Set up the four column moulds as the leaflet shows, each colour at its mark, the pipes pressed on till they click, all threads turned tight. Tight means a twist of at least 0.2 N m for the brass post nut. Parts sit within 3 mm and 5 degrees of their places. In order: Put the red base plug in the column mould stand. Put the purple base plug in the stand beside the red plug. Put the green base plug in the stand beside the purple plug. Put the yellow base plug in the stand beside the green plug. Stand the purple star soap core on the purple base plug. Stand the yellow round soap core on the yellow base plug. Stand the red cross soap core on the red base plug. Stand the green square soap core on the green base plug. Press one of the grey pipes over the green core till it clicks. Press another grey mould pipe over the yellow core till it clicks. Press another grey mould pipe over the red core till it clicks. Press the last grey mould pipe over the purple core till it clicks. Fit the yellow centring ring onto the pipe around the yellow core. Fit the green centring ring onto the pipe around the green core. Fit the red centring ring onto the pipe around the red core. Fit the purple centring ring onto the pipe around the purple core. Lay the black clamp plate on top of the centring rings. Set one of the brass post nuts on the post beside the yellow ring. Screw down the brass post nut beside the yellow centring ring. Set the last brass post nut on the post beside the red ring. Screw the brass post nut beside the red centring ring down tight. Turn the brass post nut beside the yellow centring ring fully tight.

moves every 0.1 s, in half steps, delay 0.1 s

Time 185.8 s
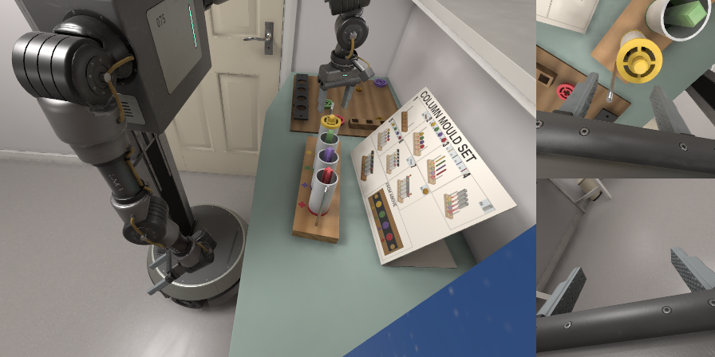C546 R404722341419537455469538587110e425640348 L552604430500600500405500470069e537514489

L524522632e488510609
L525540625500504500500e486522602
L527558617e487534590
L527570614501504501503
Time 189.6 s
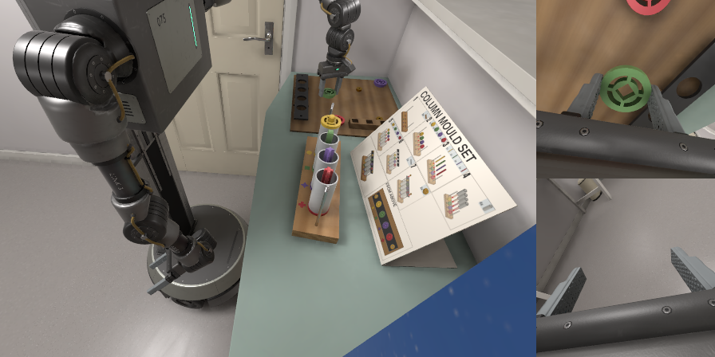C546 R404722341419537455469539587110e425640348 L565629494501600500404501472057e527534534

L473418389500488500500e524436437
L470430383501488501500e526430420
L471432379501488501500e526438412
L477436376499488501500e520440406
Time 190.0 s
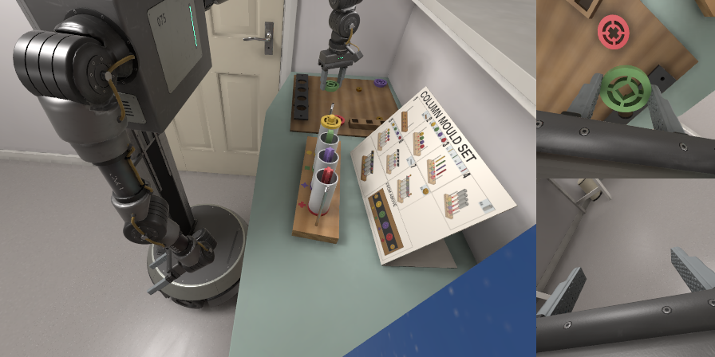C546 R404722341419537455469539587110e425640348 L560613472501600500407501464057e532521519

L481438375499488501500e516440399
L485444376500488500500e513450394
L485450373500488500500e511466392
L482462368500488500500e502464384
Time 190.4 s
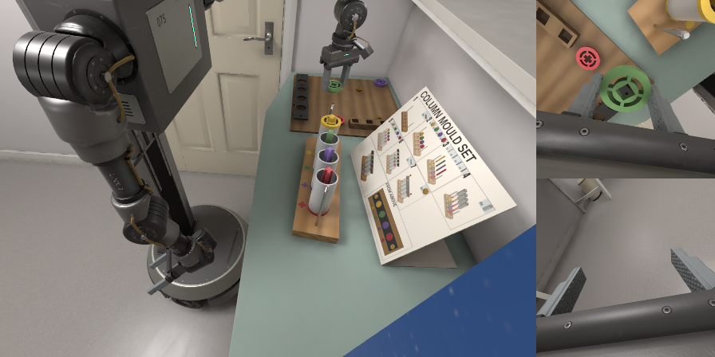C546 R404722341419537455469539587110e425640348 L556601447501600500410501456057e535511497

L479476368500488500500e495468377
L475492366500490500500e494486379
L471504368497490500500e495508383
L470516378497492500500
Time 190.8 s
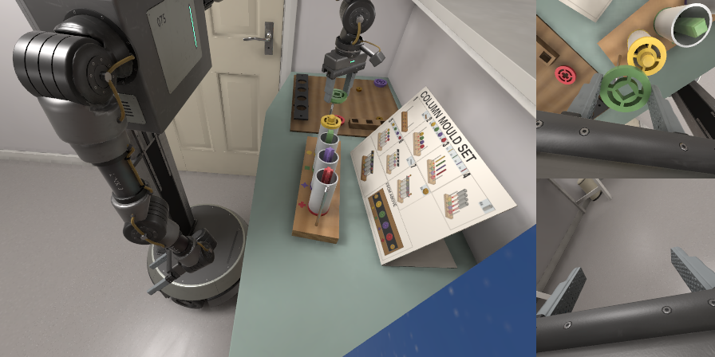C546 R404722341419537455469539587110e425640348 L551597419500600501414501449057e534508472

L473522395499494499500
L481524427
L489522459500498500500
L495514485
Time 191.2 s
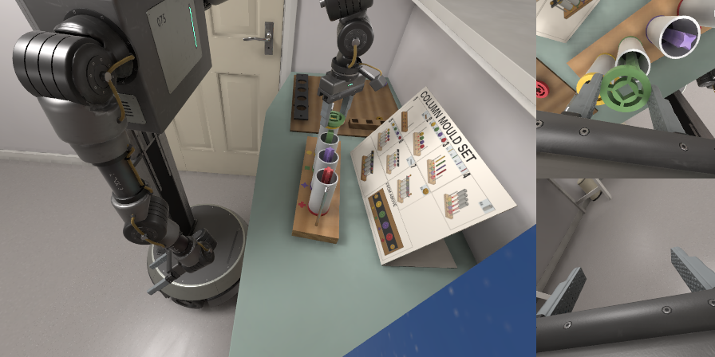C546 R404722341419537455469538587110e425640348 L546601400501600500416501446057e532512456

hold
hold
hold
hold
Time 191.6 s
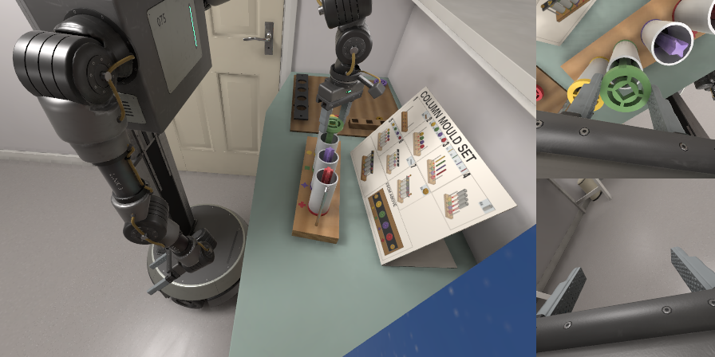C546 R404722341419537455469539587110e425640348 L546602399500600500416500446057e532513456

L500502500
L501504501
L503508503
L503510500
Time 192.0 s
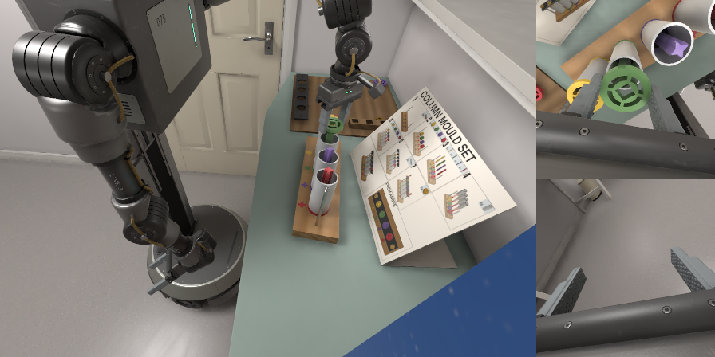C546 R404722341419537455469539587110e425640348 L546603399500600500416500446057e532513456

L503510500
L500510500
L500512500
L500512500
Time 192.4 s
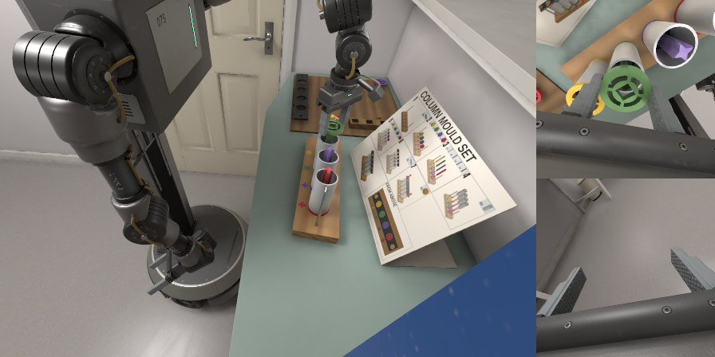C546 R404722341419537455469539587110e425640348 L546605399500600500416500446057e533515455

L500512500
L500512500
L499512501
L500510500
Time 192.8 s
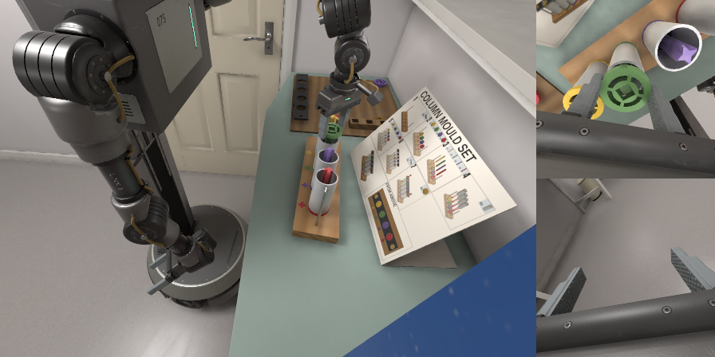C546 R404722341419537455469539587110e425640348 L546608399500600500416500446057e533517455

L501510501
L500510500
L500512500
L500512500
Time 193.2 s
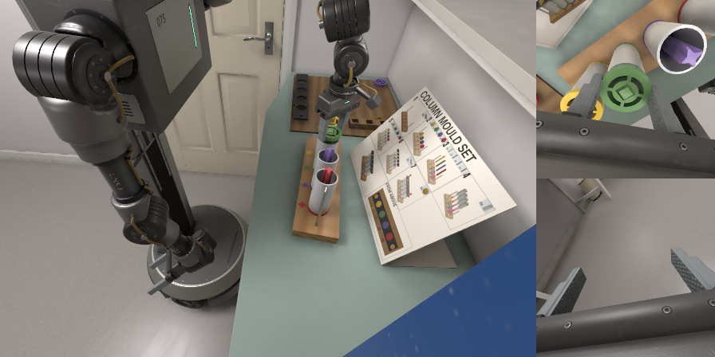C546 R404722341419537455469539587110e425640348 L546610399500600500416500446057e534518455

L500512500
L499512501
L499510501
L500508500499498499500
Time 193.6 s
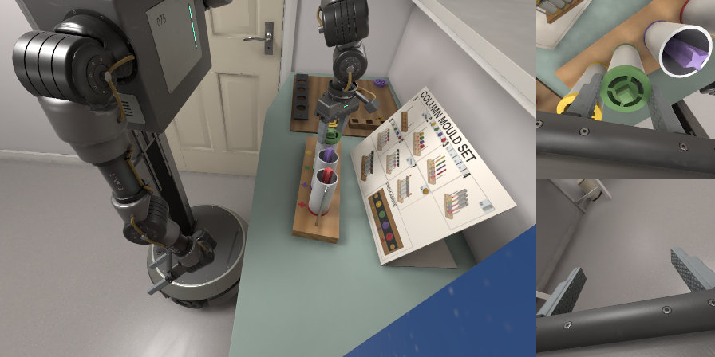C546 R404722341419537455469539587110e425640348 L546613399500600500416500446057e534520455

hold
L500502500500500500500
hold
hold
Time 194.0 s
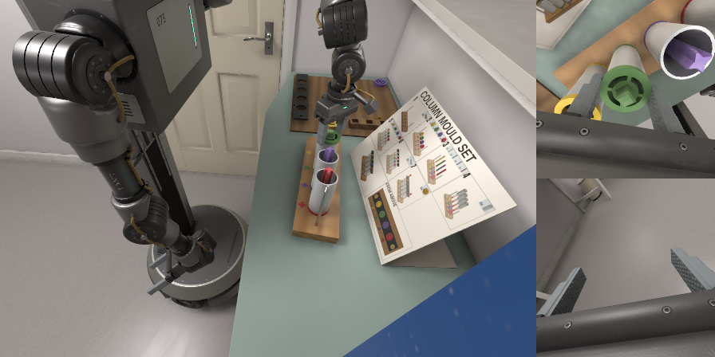C546 R404722341419537455469539587110e425640348 L546613399500600500416500445057e534520455

L500502500500500500511
hold
hold
hold
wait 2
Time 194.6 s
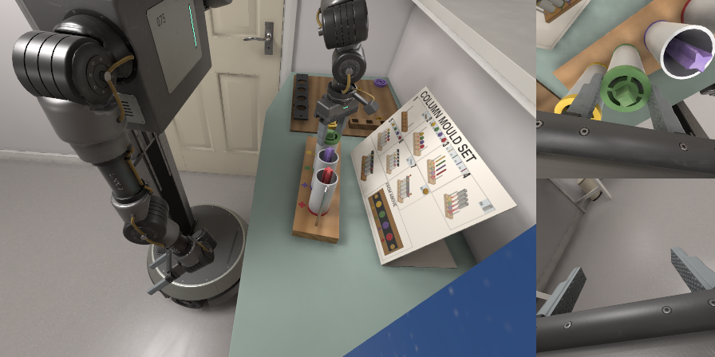C546 R404722341419537455469539587110e425640348 L546613399500600500416500445058e534520455

hold
hold
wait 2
L500484500
L501468501500500497500
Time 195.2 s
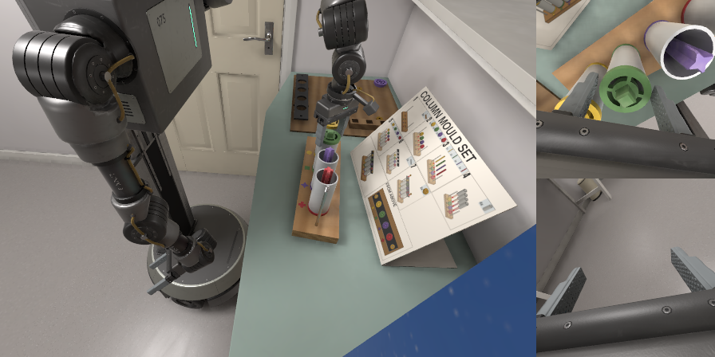C546 R404722341419537455469539587110e425640348 L546614399500600500416500445068e534520455

L506450508498496496500
L511442524497490497500
L528442554493478496500
L545452586490466493503
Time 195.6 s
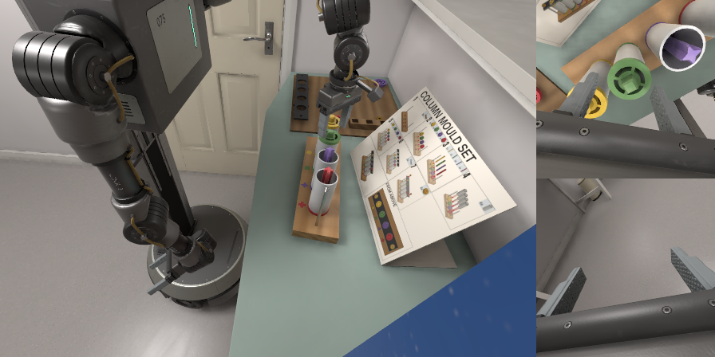C546 R404722341419537455469538587110e425640348 L548603402503600499419501441068e534513463

L560472611487456488500e511482628
L564492621485450486505
L561514616485446483500
L557534612488442481500
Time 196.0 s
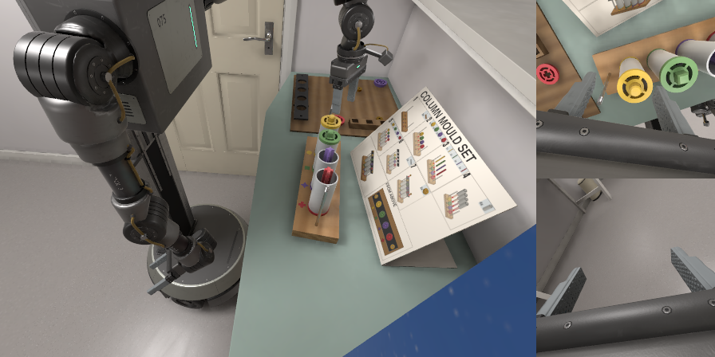C546 R404722341419537455469539587110e425640348 L560599424513599491442500419073e536512490

L551550606492442479500
L548558606492442479503
L538566605494442478500e499544565
L529574607497442477500e499546551
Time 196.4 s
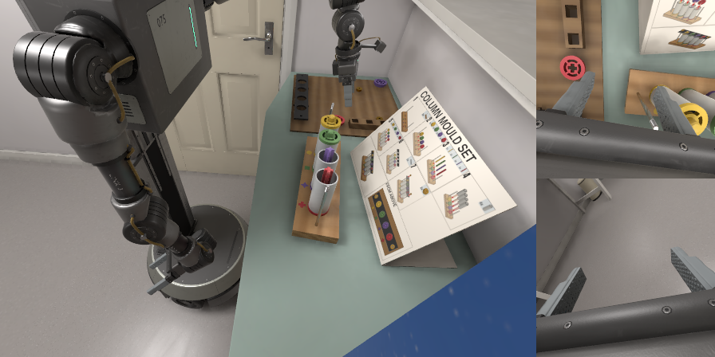C546 R404722341419537455469539587110e425640348 L571609446530595494480500402076e536522507

L517586604499446477500
L510594595502450477500
L503598572504458482500
L503596549502466486500
